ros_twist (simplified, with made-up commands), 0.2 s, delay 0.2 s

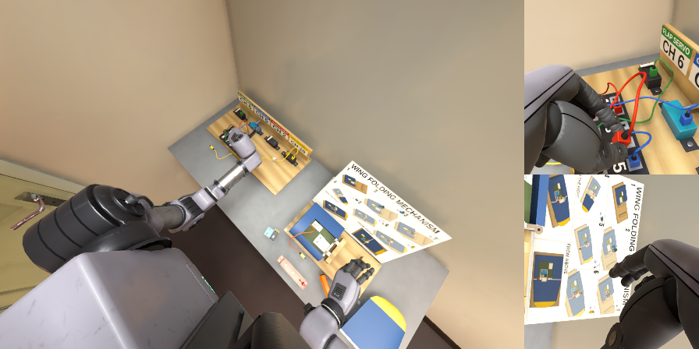R 343 -266 205, 60 -62 -51, 78 60 17, 96, tips 15 -12 123, 26 105 124, 5 106 125, -16 106 122, -40 102 103. L 481 450 127, 46 3 -89, 9 -100 1, 1, tips 15 -36 124, 21 -57 126, 5 -45 63, -12 -43 56, -28 -40 51. Base. Head 46 69. Camera 199 40 873, 25 26 -93, 72 -70 0

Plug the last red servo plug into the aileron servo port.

right_twist: {linear: {x: 0.000, y: 0.000, z: 0.000}, angular: {x: 0.00, y: 0.00, z: 0.00}}
right_gripper: {position: 0.096}
right_thumb: {thumb_x: 0.000, thumb_y: 0.000, thumb_z: 0.000}
right_index: {index_x: 0.000, index_y: 0.000, index_z: 0.000}
right_middle: {middle_x: 0.000, middle_y: 0.000, middle_z: 0.000}
right_ring: {ring_x: 0.000, ring_y: 0.000, ring_z: 0.000}
right_little: {little_x: 0.000, little_y: 0.000, little_z: 0.000}
left_twist: {linear: {x: 0.140, y: -0.123, z: -0.049}, angular: {x: -0.33, y: -0.60, z: 0.45}}
left_gripper: {position: 0.000}
left_thumb: {thumb_x: 0.000, thumb_y: 0.000, thumb_z: 0.000}
left_index: {index_x: 0.000, index_y: 0.000, index_z: 0.000}
left_middle: {middle_x: 0.000, middle_y: 0.000, middle_z: 0.000}
left_ring: {ring_x: 0.000, ring_y: 0.000, ring_z: 0.000}
left_little: {little_x: 0.000, little_y: 0.000, little_z: 0.000}
cmd_vel: {linear: {x: 0.000, y: 0.000}, angular: {z: 0.00}}
head: {pan: 0.00, tilt: 0.00}
